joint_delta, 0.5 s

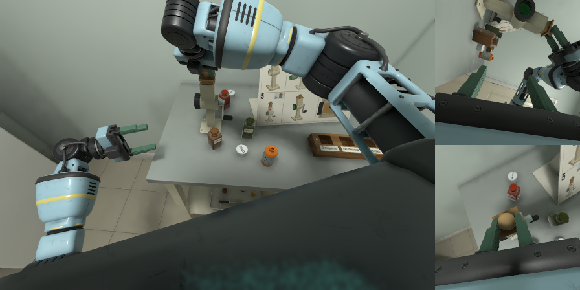R joints 108 18 -82 82 53 -101 91, 623 -130 257, 51 -32 -80, -55 -84 -2, 26. L joints 43 12 -6 79 -77 87 -157, 511 96 134, -1 -100 -1, 14 -1 99, 72. Torso joints 480. Base. Camera 132 -21 533, 58 -17 -80, -28 -96 0

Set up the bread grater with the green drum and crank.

R493500498500495504503489 B500500500
